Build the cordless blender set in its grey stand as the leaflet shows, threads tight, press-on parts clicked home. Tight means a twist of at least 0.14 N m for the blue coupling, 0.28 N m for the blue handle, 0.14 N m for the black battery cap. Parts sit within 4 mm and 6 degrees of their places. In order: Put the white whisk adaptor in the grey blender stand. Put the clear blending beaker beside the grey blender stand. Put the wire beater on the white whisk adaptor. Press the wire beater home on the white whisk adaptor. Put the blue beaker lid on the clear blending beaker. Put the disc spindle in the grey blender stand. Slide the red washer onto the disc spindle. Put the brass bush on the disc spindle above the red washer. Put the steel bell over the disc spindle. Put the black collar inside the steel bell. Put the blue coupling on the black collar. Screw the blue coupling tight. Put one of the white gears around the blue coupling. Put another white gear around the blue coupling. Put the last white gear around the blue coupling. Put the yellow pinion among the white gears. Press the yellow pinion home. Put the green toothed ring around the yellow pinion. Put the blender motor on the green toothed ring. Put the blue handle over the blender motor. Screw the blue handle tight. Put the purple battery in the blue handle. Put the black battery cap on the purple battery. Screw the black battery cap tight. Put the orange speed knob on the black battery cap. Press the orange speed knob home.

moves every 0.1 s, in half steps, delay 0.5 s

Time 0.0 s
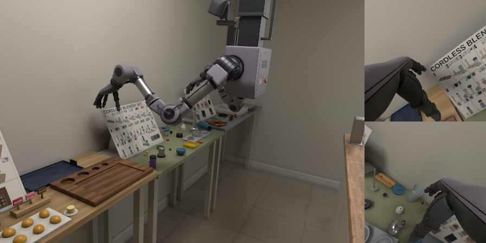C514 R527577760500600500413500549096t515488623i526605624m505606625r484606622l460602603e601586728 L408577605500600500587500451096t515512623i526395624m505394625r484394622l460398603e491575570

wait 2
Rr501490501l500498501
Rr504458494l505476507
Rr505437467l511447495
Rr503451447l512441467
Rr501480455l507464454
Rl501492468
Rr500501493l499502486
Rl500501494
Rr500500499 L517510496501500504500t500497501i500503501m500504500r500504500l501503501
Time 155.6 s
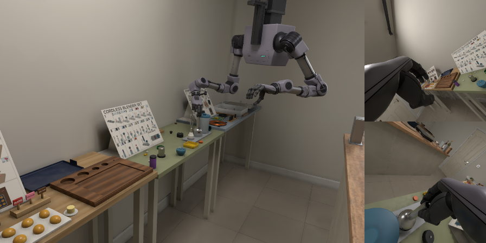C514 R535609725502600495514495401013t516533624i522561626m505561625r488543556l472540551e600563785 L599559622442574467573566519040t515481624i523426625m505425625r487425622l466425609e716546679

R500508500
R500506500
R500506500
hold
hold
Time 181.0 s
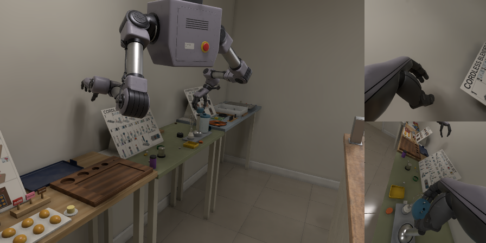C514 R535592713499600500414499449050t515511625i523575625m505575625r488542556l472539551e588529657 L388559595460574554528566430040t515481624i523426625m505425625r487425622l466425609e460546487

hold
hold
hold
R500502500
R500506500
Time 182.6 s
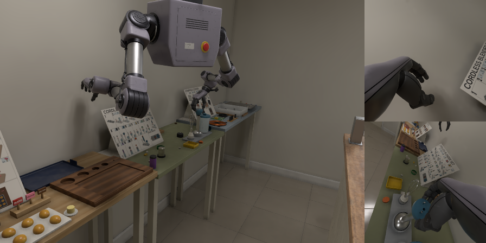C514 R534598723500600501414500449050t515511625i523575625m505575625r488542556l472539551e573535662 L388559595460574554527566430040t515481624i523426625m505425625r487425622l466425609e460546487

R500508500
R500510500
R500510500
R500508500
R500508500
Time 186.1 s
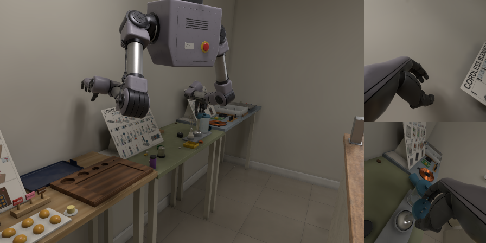C514 R535605725499600500560501580049t514511624i523575625m505575624r488543556l472540551e560558632 L388559595460574554528566430040t515481624i523426625m505425625r487425622l466425609e460546487

hold
R501506496
R501504496t503527495i499486497m500487496
R500500498t500505500i500498500m500498500
R500498500t499500500i500501500m500501500
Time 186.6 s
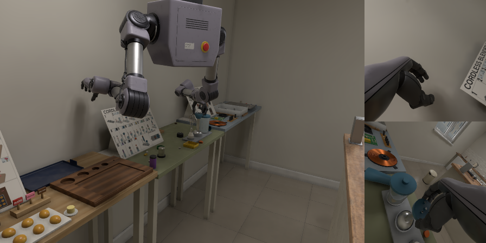C514 R536605724500600501599500511049t514511624i523575625m505575624r488543556l472540551e541556645 L388559595460574554528566430040t515481624i523426625m505425625r487425622l466425609e460546487

Rt499500500
Ri500501500m500501500
Rt500501500
Rt500497500i500504500m500504500
Rt500496500i501508500m500509500r500498504l500499503
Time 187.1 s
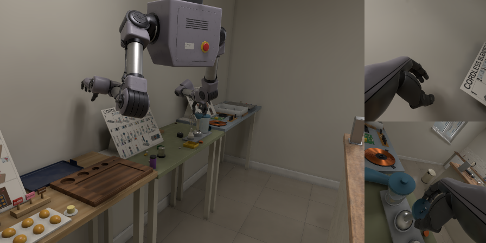C514 R536605724500600500599500510051t515510624i523575625m505575624r488543556l472540551e541556645 L388559595460574554528566430040t515481624i523426625m505425625r487425622l466425609e460546487

R500500500500484500500t500497500i501508500r500497506l501497505
R500500502500444500500t501501500i500504500m500504500r500498507l501498506
R500500500500408500500r500499505l500499505
R500500500500392500500t500502500r500500504l500500504
R498500502500394500500t500502500
R496500501500392500500
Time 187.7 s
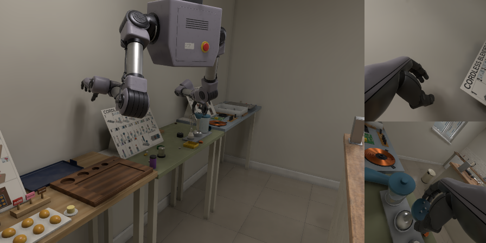C514 R536605724500600500599500510060t514506624i524581626m505582625r488542557l472540551e541556645 L388559595460574554527566430040t515481624i523426625m505425625r487425622l466425609e460546486

R496500499500394502500
R498500500502394502500
R498498500502390502500
R498498498500390502500
R498498498499394504500
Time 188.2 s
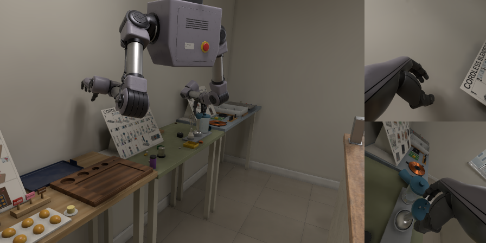C514 R536605725501600499564500577063t515507624i524585626m505586625r489540566l473538559e557558633 L388559595460574554528566430040t515481624i523426625m505425625r487425622l466425609e459546486

R498498500499402504500
R498500500500410502500
R498500498500412502500
R500498498498408502500
R502496500498406502500t500504500i500497500m500497501
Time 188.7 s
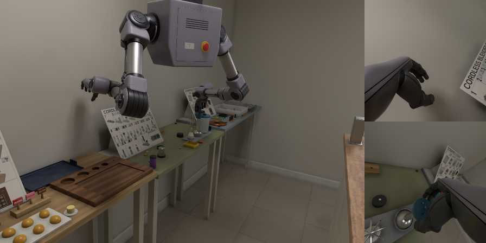C514 R535605724502600500471501596063t515508624i524585626m505586625r489540566l473538559e584547632 L388559595460574554528566430040t515481624i523426625m505425625r487425622l466425609e459546486

R498496500498400502500t500505500i500496500m500495501
R495498497497416503500t500505500i500496500m500495500
R495496497497458503500t499500500i500495500m500495500
Rt500499500i500495500m500495500
R502500498i500495500m500500499
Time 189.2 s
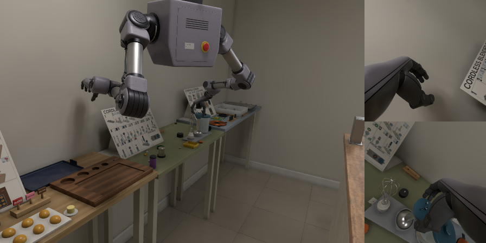C514 R535605724502600501406501533062t515508624i524585626m505586625r489540566l473538559e590533649 L388559595460574554528566430040t515481624i523426625m505425625r487425622l466425609e460546487

R500500502500500500500i499495500m500501500
R500500502i499494500
R500504500t500510499i500496499m500495499
R500508498t501527496i499489498m500487497r500500498l500500498
R500510498500524498500t503541489i499482495m500481494r500500497
